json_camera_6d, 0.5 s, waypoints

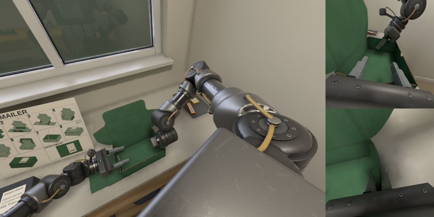R -32 182 762, -24 31 92, 87 -34 34, 9. L -190 226 662, 84 -21 49, 50 66 -57, 62. Base. Camera 1470, 0 -70 -71
{"right": {"position": [-0.032, 0.182, 0.762], "rotation": [-0.423, -0.886, 0.188, 0.874, -0.344, 0.342], "gripper": 0.009}, "left": {"position": [-0.190, 0.226, 0.662], "rotation": [0.204, -0.726, -0.657, 0.497, 0.655, -0.569], "gripper": 0.062}, "base": [0.000, 0.000, 0.000]}

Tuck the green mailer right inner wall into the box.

{"right": {"position": [-0.032, 0.192, 0.778], "rotation": [-0.423, -0.889, 0.178, 0.874, -0.348, 0.339], "gripper": 0.009}, "left": {"position": [-0.188, 0.237, 0.670], "rotation": [0.207, -0.725, -0.657, 0.499, 0.656, -0.567], "gripper": 0.062}, "base": [0.000, 0.000, 0.000]}
